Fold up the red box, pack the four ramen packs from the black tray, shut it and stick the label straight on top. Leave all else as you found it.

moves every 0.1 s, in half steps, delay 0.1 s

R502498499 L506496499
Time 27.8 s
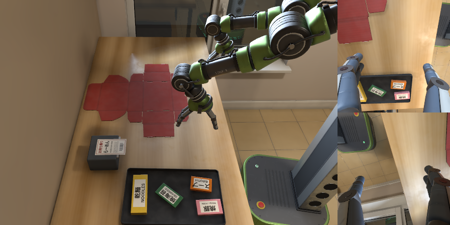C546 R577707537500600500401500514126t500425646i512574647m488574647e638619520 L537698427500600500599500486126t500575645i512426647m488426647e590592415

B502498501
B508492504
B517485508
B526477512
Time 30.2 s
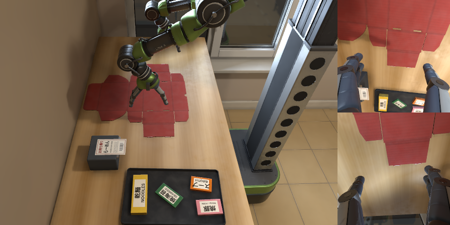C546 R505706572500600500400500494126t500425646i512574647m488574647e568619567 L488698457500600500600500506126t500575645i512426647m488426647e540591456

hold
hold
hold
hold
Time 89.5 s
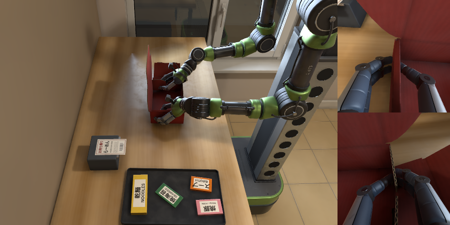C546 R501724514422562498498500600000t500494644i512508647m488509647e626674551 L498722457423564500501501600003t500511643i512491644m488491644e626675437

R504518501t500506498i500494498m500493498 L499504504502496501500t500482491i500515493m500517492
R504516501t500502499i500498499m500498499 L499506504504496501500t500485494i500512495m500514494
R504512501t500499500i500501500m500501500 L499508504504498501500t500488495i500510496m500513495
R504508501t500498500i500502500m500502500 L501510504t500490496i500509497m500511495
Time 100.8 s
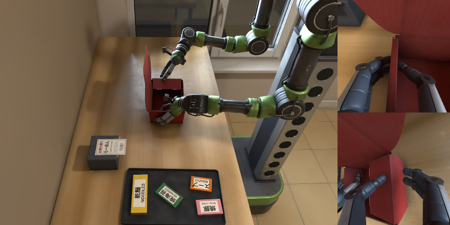C546 R504711515447577466500541591035t500475644i512527645m488526646e619675547 L497724458426567495499507600005t500513644i512490646m488491645e624675437

R492514492522506515500t500500501i500500501m500500501
R490516494522504515500
R490518494522504515500
R488520495522504515500
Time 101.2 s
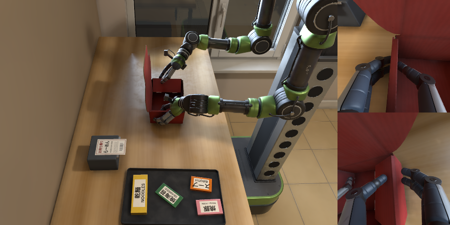C546 R502712514440576476500530596030t500477644i512524646m488523646e622675548 L497724458426567495499507600005t500513644i512490646m488491645e624675437

R488520495521504517500
R489522497519504518500t500503500i500497499m500497499
R489522497519504520500
R489524499519504520500i500497500m500498500
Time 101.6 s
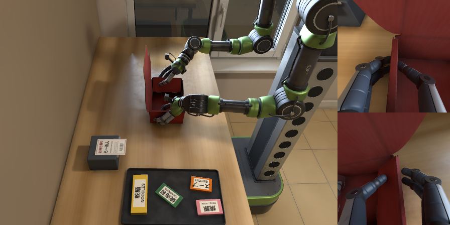C546 R500715513432572487500518598031t500476644i512525646m488524646e624675549 L497724458426567495499507600005t500513644i512490646m488491645e624675437

R487524499519502518500 L504516501
R487526499518502512500t500503500m500499500
R488528501514502507500t500503500i500498500m500498500
R492528502511500503500t500504500i500497500m500497500
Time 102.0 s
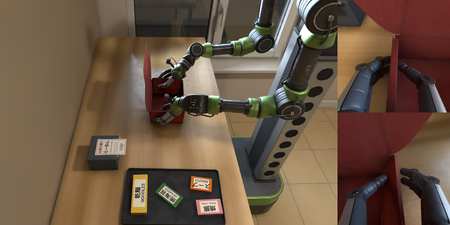C546 R498719513424564496500506600027t500478644i512522646m488522646e625674551 L497724458426567495499507600005t500513644i512490646m488491645e624675437

R495526503508500500500t500505499i500496499m500496499
R499518502t500506499i500496499m500495499
Rt500507498i500495499m500495499
Rm500496499
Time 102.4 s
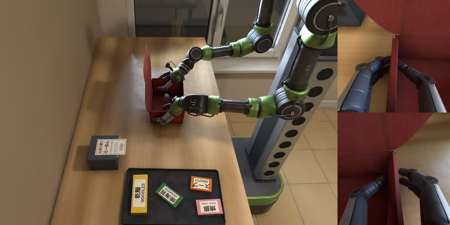C546 R497722513423564500500500600019t500481644i512518645m488518645e623675551 L498724458426567495499507600005t500513644i512490646m488491645e624675437

Rt500496502i500504502m500504502
Rt500494503i500505502m500505502
R500506500499500502500i500505502m500505502
R498504500486500503500t500497501i500502500m500502500
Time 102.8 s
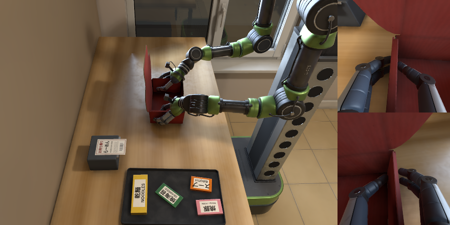C546 R497722513424565500501500600023t500479645i512519646m488519646e623675550 L498724458426567495499507600005t500513644i512490646m488491645e624675437

R498504500474498503500t500501500i500495500m500496500
R499504502466498503500t500502499m500495500
R500504506464500503500i500495500m500495500
R500504508474500504500t500503499i500499500m500498500
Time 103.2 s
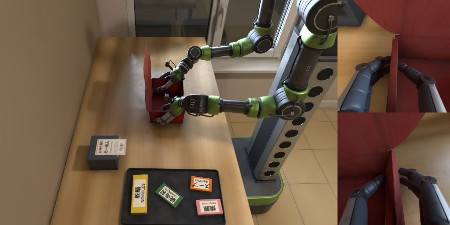C546 R497722513424565493501511599026t500476646i512518647m488519647e623675550 L498724458426567495499507600005t500513644i512490646m488491645e624675437

R500504508t500515495i500492497m500490496
R499504504t500525490i500484493m500483493
R498502500499498504500t500530485i500479490m500478490
R500500500509498504500t500525487i500483492m500479491
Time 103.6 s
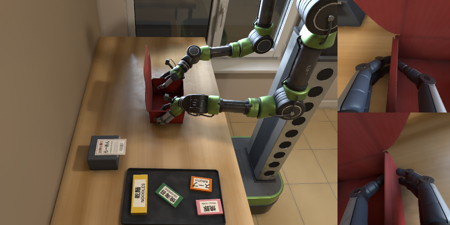C546 R497723514424563487501522598014t500482644i512512645m488516646e624675549 L497724458426567495499507600005t500513644i512490646m488491645e624675437

R501498498521500503500t500523489i500483493m500479491
R501498496532500502500t500520490
R501498496533500502500
R501500496531500500500i500485493m500484493
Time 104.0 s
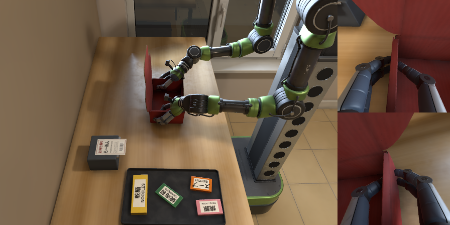C546 R497723515423564492500512599005t500487643i512508644m488511644e624675550 L498724458426567495499507600005t500513644i512490646m488491645e624675437

R500500494527502501500t500521490i500484493m500484494
R499500494521504503500
hold
hold
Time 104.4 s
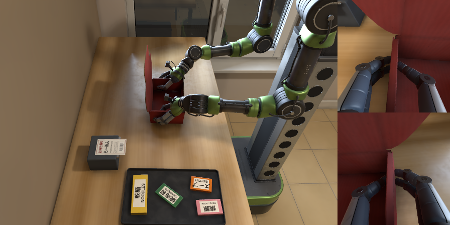C546 R498723515424565499497498600003t500487643i512508644m488507644e623675550 L498724458426567495500507600005t500513644i512490646m488491645e624675437

hold
hold
R497502495507508496500
R497502497510510489500i500483491m500487493
R497502497512510491500
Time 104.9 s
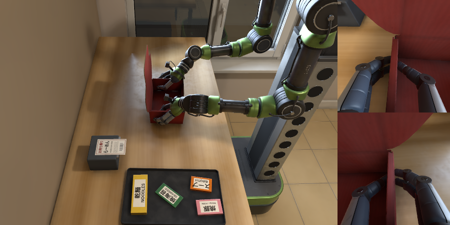C546 R497723515424565500497496600003t500487643i512508644m488507644e622675550 L498724458426567495500507600005t500513644i512490646m488491645e624675437

R499504496512506499500
R499510496508502508500
R501518498504500516500
R502518500t500519490i500480490m500485492
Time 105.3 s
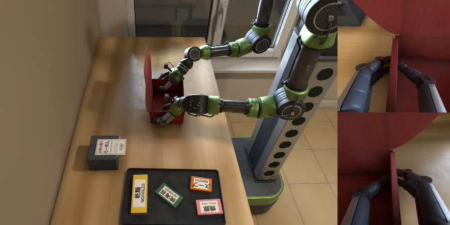C546 R497723514426567506500491600003t500489643i512509644m488508645e621675550 L498724457426567495499507600005t500513644i512490646m488491645e624675436

R502518501502500510500t500521488i500483492
hold
hold
hold
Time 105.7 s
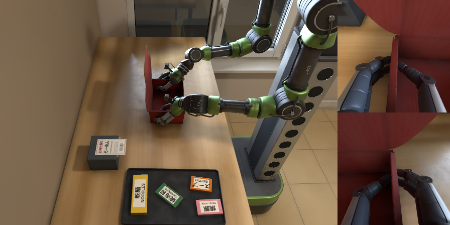C546 R497723514425566507501491600003t500489643i512509644m488508645e621675550 L498724457426567495499507600005t500513644i512490646m488491645e624675436

R502522500t500517491i500486494m500488494
R502528500501498512500t500514493i500488495m500491495
R502532501t500512494i500490496m500492496
R502536501t500510496i500491497m500493497
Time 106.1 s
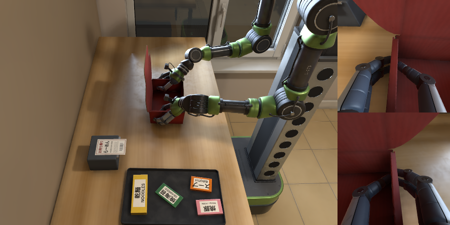C546 R497723514425566507501490600003t500488643i512510644m488508645e621675550 L498724457426567495499507600005t500513644i512490646m488491645e624675437

R502536501t500510496i500492498m500494498
R502538500t500509496i500493498m500495498
Rt500508497
Rm500496498
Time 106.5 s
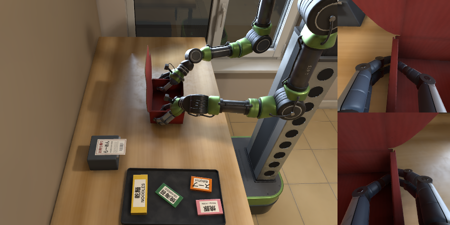C546 R497724514425566508502490599004t500488643i512510645m488509644e621675550 L498724457426567495499507600005t500513644i512490646m488491645e624675437

Ri500494497
Ri500494498 L503516503500502508500
Rt500507498m500496499
hold
hold
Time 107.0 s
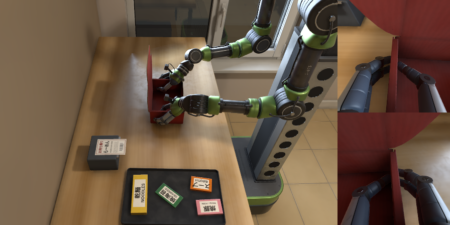C546 R497724514425566508502490599005t500488643i512510645m488509644e621675550 L498724457426567495499507600005t500513644i512490646m488491645e624675437

hold
R502528501t500503499i500497499m500498499 L502510501t500497499i500503499m500502499
R502520501t500500499i500499500m500499500 L502502501t500501500i500501500m500501500
R502506501t500499500i500502500m500502500 L502488501t500502500i500498500m500498500
R504488499t500498500i500503500m500503500 L503470503t500502500i500497500m500497500
R512456499t500497500i500504500m500504500 L511440501t500503500i500496500m500496500
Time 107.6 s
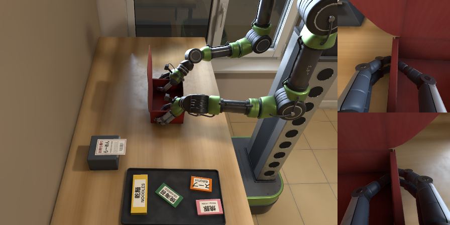C546 R497724514426566508502490599007t500486643i512511645m488510645e621675550 L498724457426567495499507600008t500515644i512489646m488490646e625675436

R527424499t500501500i500501500m500501500 L522412498t500499500i500499500m500499500
R543404506496498507500t500491501i500510501m500510501 L521386484t500509500i500490500m500489500
R561406513494498501500t500484502i500517501m500518502 L510374466500496500500t500518501i500482500m500481501
R578428523491500498500t500484502i500516501 L491392430501476489500t500526501i500475500m500474501
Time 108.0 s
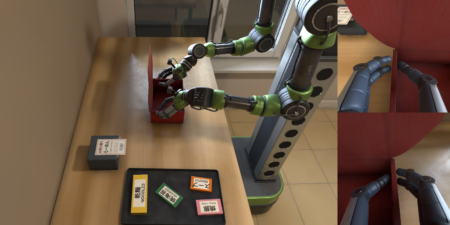C546 R500714515423563506500490600014t500484644i512515645m488514645e627674552 L500710457424564496500507600015t500517644i512485646m488486645e629675436

R596450529490500494500m500512501 L477424394504452476500t500518501m500480501
R609470530490500492500i500505500 L470462367510432465500i500488500
R615474529488500493500t500498500 L470486357515422461500
R617474522486500493500 L468502351519418460500
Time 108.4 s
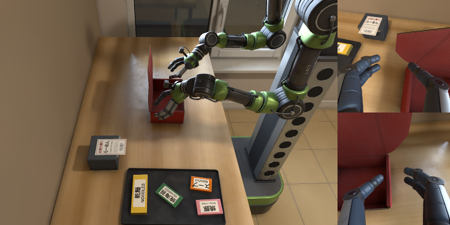C546 R516704519424566503500496600045t500468645i512531646m488531647e642670555 L498695441434573482479505598062t500541645i512462646m488461647e622675437

R616470518486500493500 L468506349524418463500
R615462514486500493500 L467506345529418466500m500499500
R606458510486500493500 L469508345531418469500
R574468506 L469508345534418473500
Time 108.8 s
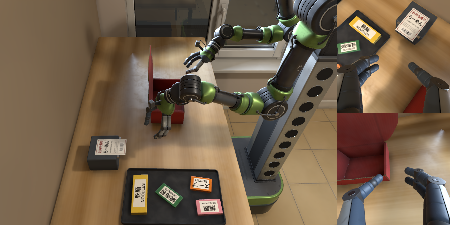C546 R536698523427569497500504600047t500467645i512532646m488531647e661660556 L493696415465588469437502577064t500541645i512460646m488460647e604675435

R537484501 L469508345537418476500
R510496499498502500500 L469508345539418482500
L470508342540420488500
L473508344537424493500
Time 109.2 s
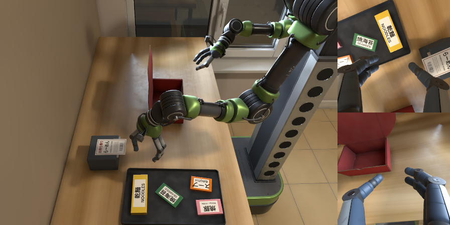C546 R545694523429570494500508600047t500467645i512532646m488532647e670653555 L489698392490597477410501544065t500541645i512460646m488459647e585669424

L475506352534434497500
L484504397523456500500
hold
hold
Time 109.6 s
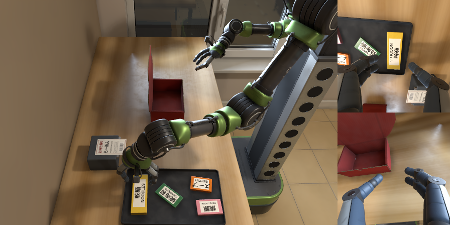C546 R545694523429570494501509600047t500467645i512532646m488532647e671653555 L484699363500600500400500499065t500541645i512460646m488459647e573661410

hold
hold
hold
hold
